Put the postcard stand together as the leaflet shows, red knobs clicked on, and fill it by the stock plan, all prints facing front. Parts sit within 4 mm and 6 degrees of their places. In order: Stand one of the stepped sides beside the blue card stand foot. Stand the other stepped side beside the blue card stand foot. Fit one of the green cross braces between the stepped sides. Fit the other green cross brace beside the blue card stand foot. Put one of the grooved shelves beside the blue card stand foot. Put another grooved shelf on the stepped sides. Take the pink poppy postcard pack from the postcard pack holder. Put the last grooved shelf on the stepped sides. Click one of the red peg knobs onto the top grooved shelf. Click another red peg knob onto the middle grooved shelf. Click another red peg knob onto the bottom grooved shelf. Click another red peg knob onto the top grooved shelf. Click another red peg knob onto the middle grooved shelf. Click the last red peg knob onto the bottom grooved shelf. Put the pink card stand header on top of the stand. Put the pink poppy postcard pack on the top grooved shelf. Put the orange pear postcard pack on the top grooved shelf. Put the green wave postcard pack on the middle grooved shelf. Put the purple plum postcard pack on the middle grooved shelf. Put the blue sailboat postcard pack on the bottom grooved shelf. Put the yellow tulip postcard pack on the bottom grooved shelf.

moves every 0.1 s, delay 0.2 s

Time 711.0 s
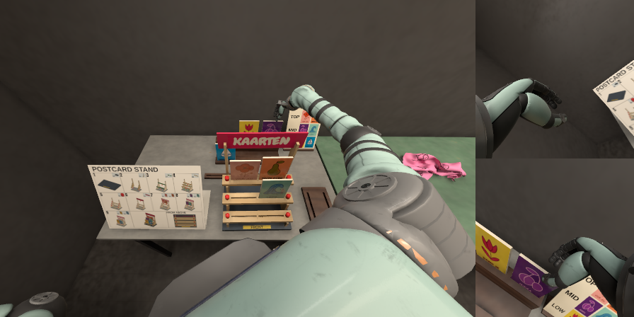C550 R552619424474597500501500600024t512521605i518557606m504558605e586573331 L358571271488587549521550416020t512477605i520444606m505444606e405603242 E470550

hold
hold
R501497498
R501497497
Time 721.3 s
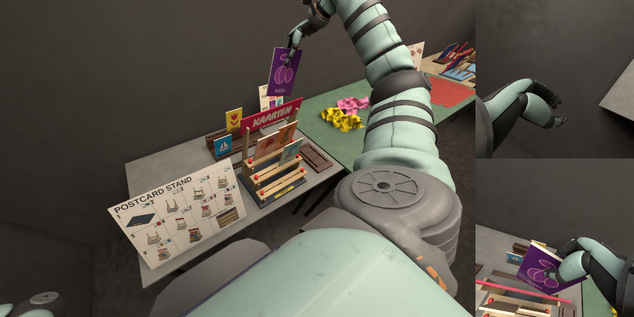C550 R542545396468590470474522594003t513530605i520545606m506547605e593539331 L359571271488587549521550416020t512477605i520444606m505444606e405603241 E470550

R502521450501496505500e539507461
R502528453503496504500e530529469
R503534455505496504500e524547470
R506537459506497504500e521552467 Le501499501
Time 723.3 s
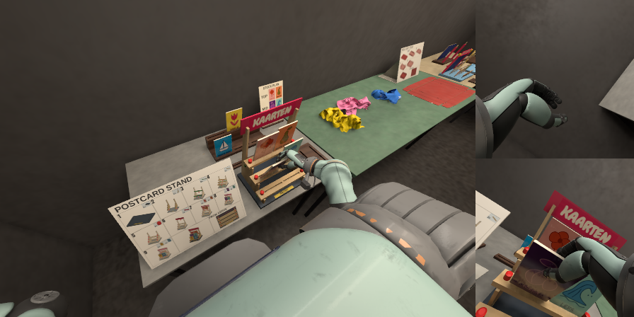C550 R543620350456586527465456583003t513530605i520545606m506547605e579616251 L358571271488587549521550416020t512477605i520444606m505444606e405603242 E470550

hold
hold
hold
R501499501
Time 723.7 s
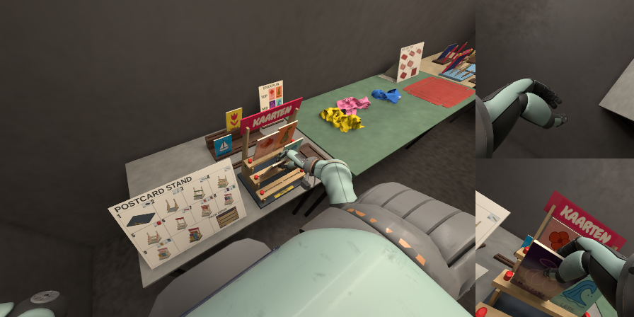C550 R543620350457586527465456583003t513530605i520545606m506547605e580616251 L358571271488587549521550416020t512477605i520444606m505444606e406603242 E470550

hold
R500498500
hold
hold
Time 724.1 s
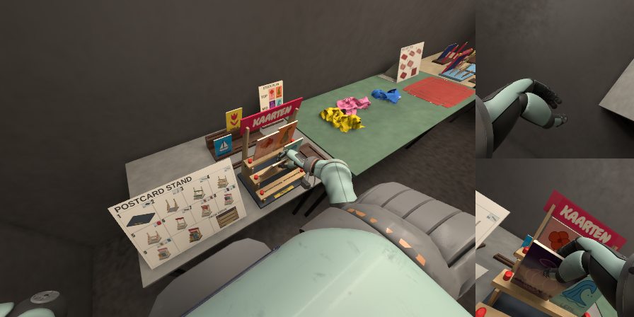C550 R543620350456586527465456583003t513530605i520545606m506547605e580616252 L358571271488587549521550416020t512477605i520444606m505444606e405603242 E470550

R500499499503500501500t500504499
R500499499506501502500e500498492
R500499499506501502500
R500499499505501501500e501498492
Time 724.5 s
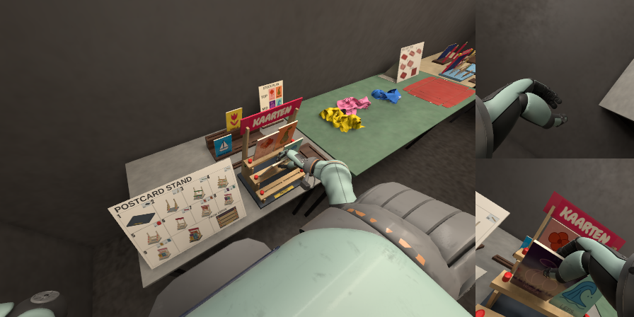C550 R543620350455584531466452581003t513530605i520545606m506547605e579616250 L358571271488587549521550416020t512477605i520444606m505444606e405603242 E470550

R501499499503501501500
hold
R500499500
hold
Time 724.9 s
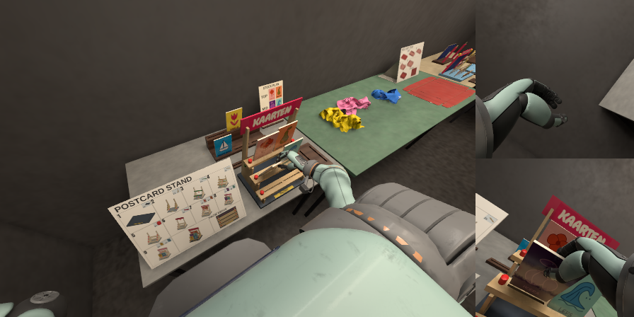C550 R543620350455582535468448579003t513530605i520545606m506547605e579615248 L358571271488587549521550416020t512477605i520444606m505444606e405603242 E470550

hold
hold
R500502499502500500500e502498497
R500506499e503497495
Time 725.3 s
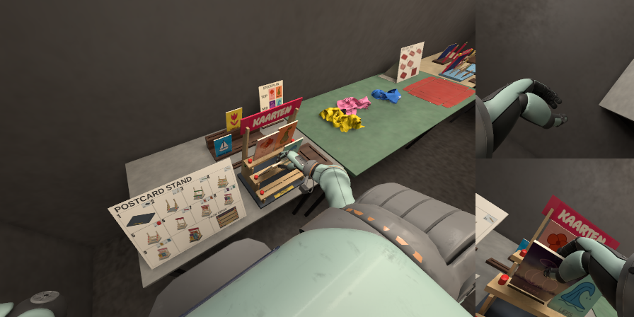C550 R543620350455582535468448579003t513530605i520545606m506547605e579615248 L358571271488587549521550416020t512477605i520444606m505444606e405603242 E470550

R500505499501500501500e505497497
R500503500e507497498
R501502499e509496498
R502500497e510495497
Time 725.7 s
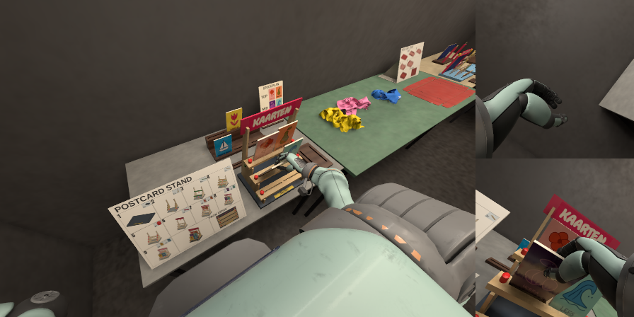C550 R543623350454581537468446578003t513530605i520545606m506547605e582614247 L358571271488586549521550416020t512477605i520444606m505444606e405603242 E470550

R502500496e510494496
R501500498499500499500e509495499
R497497505494499496500
R492494513488499493500
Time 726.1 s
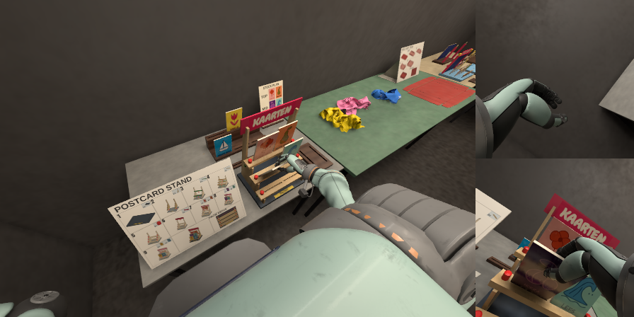C550 R543624349455581536468447578003t513530605i520545606m506547605e586612246 L358571271488586549521550416020t512477605i520444606m505444606e405603242 E470550

R490494517485500491500
R490495519484501491500
R491497517486501492500
R492499514488500492500
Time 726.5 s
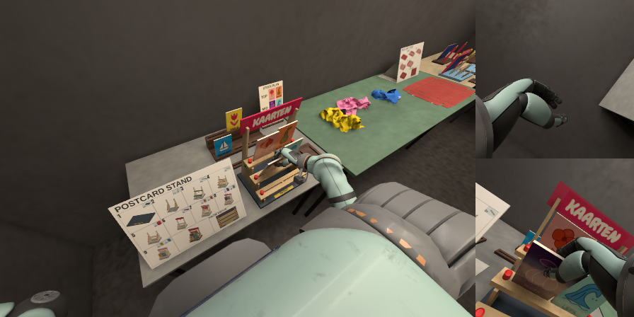C550 R540622355465592518462469587003t513530605i520545606m506547605e590613264 L358571271488587549521550416020t512477605i520444606m505444606e405603242 E470550

R494500510491500494500
R496500506494500496500
R498499502
hold
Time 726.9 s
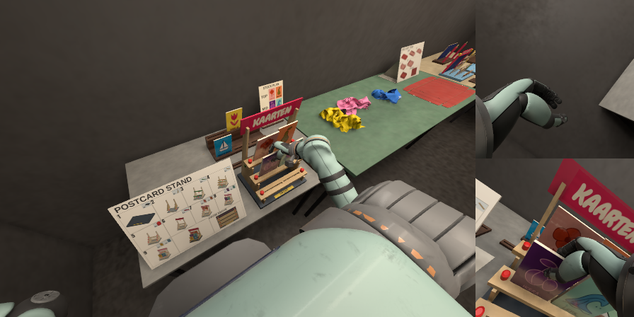C550 R537623360474596504460485591003t513530605i520545606m506547605e591611277 L358571271488587549521550416020t512477605i520444606m505444606e406603242 E470550

R500499499500500500500
hold
hold
R500499500500498500500e498502501
R499499501500496500500e499500504
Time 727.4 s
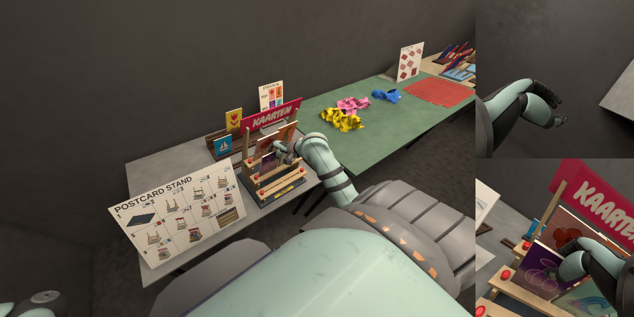C550 R537623360474597503460486591003t513530605i520545606m506547605e591611279 L358571271488587549521550416020t512477605i520444606m505444606e405603242 E470550

R499499502500497500500
R500499501500498500500
R501499498
R502499496
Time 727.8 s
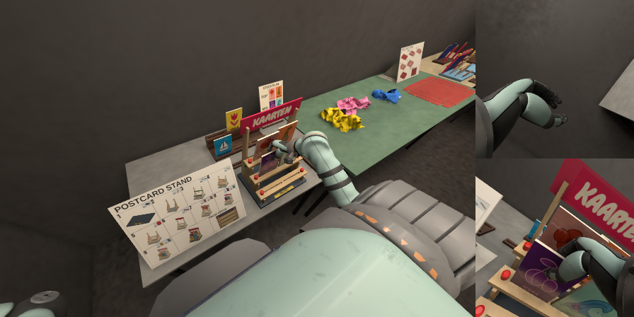C550 R537623361474597502456487589003t513530605i520545606m506547605e591610280 L358571271488587549521550416020t512477605i520444606m505444606e405603242 E470550

hold
R501499498
hold
hold
